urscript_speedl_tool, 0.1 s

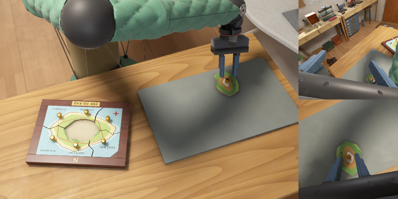R 267 856 681, 6 85 -52, -99 0 -12, 32. L 388 452 693, -22 46 -86, -81 40 43, 110. Camera 913, 0 83 56, 100 0 0

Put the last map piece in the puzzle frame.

speedl(in_tool([0.000, 0.002, 0.049, 0.00, 0.00, 0.00]), a=5) # right
rq_move(180) # right
speedl(in_tool([-0.003, -0.003, 0.004, 0.00, 0.00, 0.00]), a=5) # left
rq_move(0) # left
